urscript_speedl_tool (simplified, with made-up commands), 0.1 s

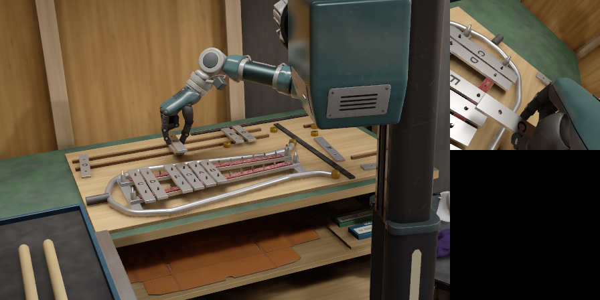R -159 601 1625, -10 100 -2, -94 -10 -34, 10, tips 15 30 124, 15 65 126, 7 45 63, -10 43 56, -22 42 51. Base. Camera 692, -2 37 93, 100 5 0

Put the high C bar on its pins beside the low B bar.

speedl(in_tool([0.186, -0.143, -0.014, -0.05, 0.01, 0.00]), a=5)
rq_move(255)
set_thumb([0.000, 0.000, 0.000])
set_index([0.000, 0.000, 0.000])
set_middle([0.000, 0.000, 0.000])
set_ring([0.000, 0.000, 0.000])
set_little([0.000, 0.000, 0.000])
set_base([0.000, 0.000, 0.00])
